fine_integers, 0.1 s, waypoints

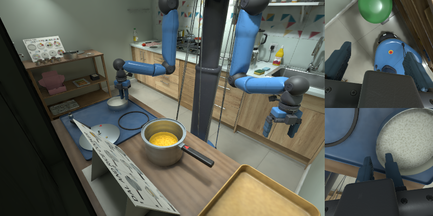R 317 -426 92, 0 0 -100, 21 -98 0, 24. L 310 452 131, 5 5 -100, 44 -90 -2, 94. Base. Camera 1031 291 620, -73 -43 -54, -50 87 -2
31680,-42623,9167,-31218,-3279,-65,2393,31044,45172,13093,-30238,-6967,-910,9400,0,0,0

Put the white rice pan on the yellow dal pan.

31420,-42306,7940,-31294,-3155,11,2393,31015,45236,13112,-30303,-6922,-902,9400,57,-33,-4
